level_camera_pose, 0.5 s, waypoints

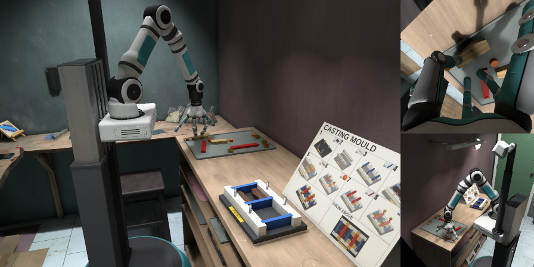R -33 527 1553, 0 100 -1, 35 -1 -94, 41, tips 0 -28 146, 112 -36 129, 17 23 147, -17 23 147, -112 -37 130. Base. Camera 584, -1 33 94, 100 3 0
R492632638500600499535499406041t500500500i500500500m500500500r500500500l500500500 B500500500

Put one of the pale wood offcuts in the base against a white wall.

R491635641500600500536500407041
